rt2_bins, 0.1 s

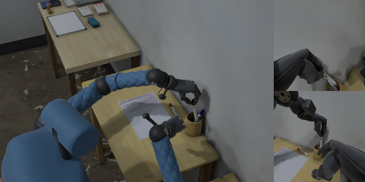R 630 72 176, 6 54 -84, 98 12 15, 50, tips 17 14 124, 27 80 125, 6 80 125, -16 80 121. L 776 126 226, 34 -11 -93, -88 30 -36, 3, tips 17 -36 123, 24 -55 125, 6 -56 124, -14 -43 56. Camera 137 -814 1269, 28 70 -66, 92 -39 -2

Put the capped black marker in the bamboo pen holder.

0 128 128 128 128 128 128 122 128 128 128 128 128 128 128 128 128 128 128 128 128 128 116 128 128 128 255 128 128 128 128 128 128 128 128 128 128 128 128
